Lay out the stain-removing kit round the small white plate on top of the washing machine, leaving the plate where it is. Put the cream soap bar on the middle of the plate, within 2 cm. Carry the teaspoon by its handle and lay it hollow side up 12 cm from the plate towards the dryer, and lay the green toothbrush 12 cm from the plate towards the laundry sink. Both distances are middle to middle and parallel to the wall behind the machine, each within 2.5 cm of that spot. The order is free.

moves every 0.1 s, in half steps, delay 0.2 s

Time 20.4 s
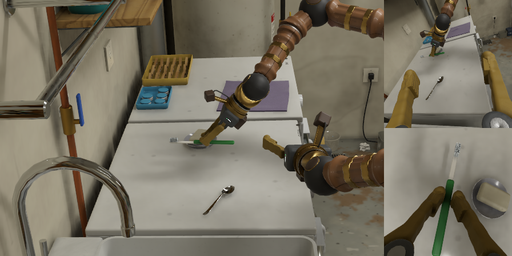C525 R499694644434574510515499599011e588614682 L548650552489517598599510509100e601604447

hold
hold
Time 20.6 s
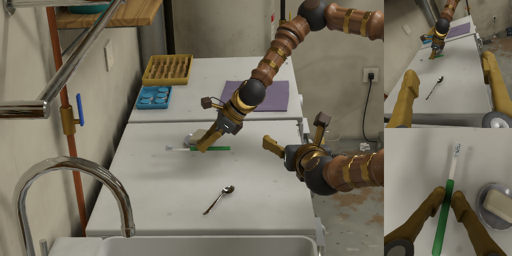C525 R497699643433574506508500600011e587618681 L548650552489517598599510509100e601604447

hold
hold
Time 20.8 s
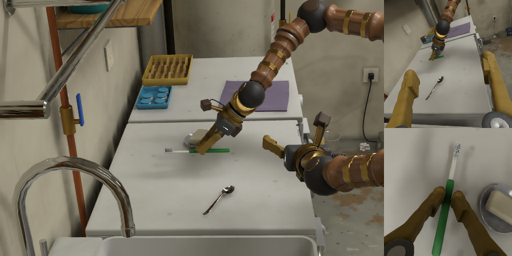C525 R497699643433574505508500600011e587618681 L548650552489517598599510509100e601604447

R504520500
R505538501
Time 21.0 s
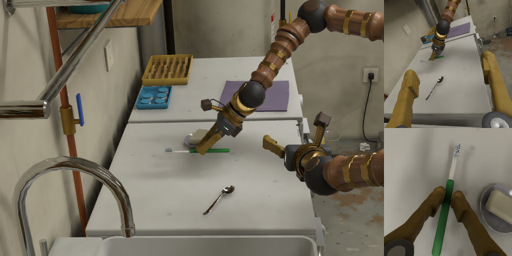C525 R497699643433574505508500600011e587618681 L548650552489517598599510509100e601604447

R504546500
R504538500
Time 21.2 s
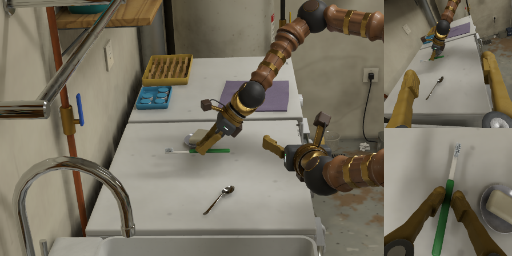C525 R497701643433574505508500600011e587620681 L548650552489517598599510509100e601604447

R507522501
R507510501
